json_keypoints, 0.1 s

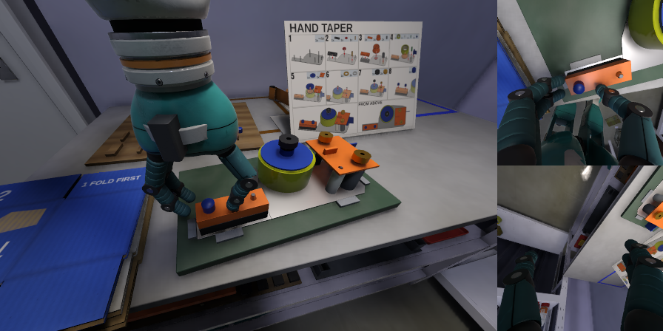R 344 -250 275, 32 -12 -94, 35 94 0, 126, tips 0 -75 146, 12 74 147, -12 74 147. L 281 152 76, 2 -1 -100, 43 -90 1, 45, tips 0 32 145, 12 -31 147, -12 -31 147. Base. Head 28 40. Camera 183 40 254, 68 36 -64, 47 -88 0
{"right": {"points": [305.5, -235.4, 387.9, 318.0, -318.5, 275.3, 369.1, -181.7, 274.7], "thumb": [0.0, -74.9, 145.6], "index": [11.5, 73.6, 146.7], "middle": [-11.5, 73.6, 146.7]}, "left": {"points": [279.1, 152.8, 195.9, 295.1, 122.3, 76.3, 266.9, 181.4, 75.4], "thumb": [0.0, 32.0, 145.3], "index": [11.5, -30.6, 146.6], "middle": [-11.5, -30.5, 146.9]}, "base": [0.0, 0.0, 0.000], "head": [0.487, 0.697]}

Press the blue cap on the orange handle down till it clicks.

{"right": {"points": [305.6, -235.5, 387.9, 318.0, -318.6, 275.3, 369.2, -181.7, 274.7]}, "left": {"points": [279.3, 152.7, 196.2, 297.1, 118.1, 76.7, 264.9, 185.5, 75.8], "thumb": [0.0, 36.1, 145.4], "index": [11.5, -35.7, 146.7], "middle": [-11.5, -34.6, 146.9]}, "base": [0.2, 0.0, 0.000], "head": [0.487, 0.696]}
